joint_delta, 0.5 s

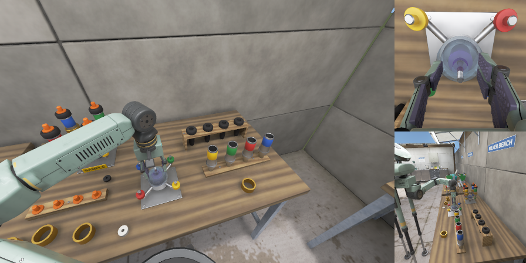R joints -68 99 80 124 78 92 122, 616 29 117, 1 0 -100, -1 100 0, 54. Torso joints 618. Base. Head -17 40. Camera 237 -24 597, 73 -22 -64, -29 -96 0

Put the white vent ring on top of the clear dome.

R490509478500480512505502 B500500500
